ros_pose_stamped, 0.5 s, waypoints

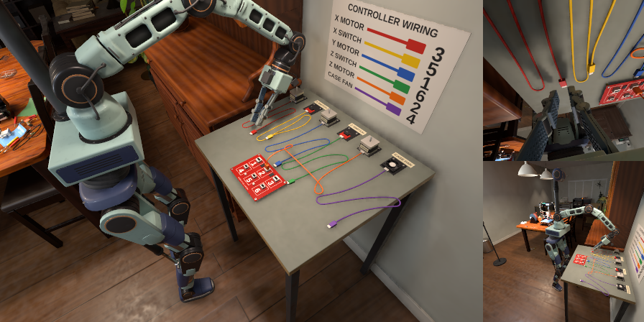R 498 26 877, -58 -16 -80, 25 -97 0, 21. Base. Camera 227 -716 1507, 16 66 -73, 92 -36 -12
pose: {position: {x: 0.4979, y: 0.0261, z: 0.8768}, orientation: {x: 0.940, y: 0.121, z: -0.316, w: 0.042}}
gripper: {position: 0.0209}
base: {forward: 0.0000, left: 0.0000, turn_left: 0.000}

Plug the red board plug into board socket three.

pose: {position: {x: 0.4855, y: 0.0212, z: 0.8470}, orientation: {x: 0.939, y: 0.127, z: -0.316, w: 0.041}}
base: {forward: 0.0000, left: -0.0001, turn_left: 0.000}
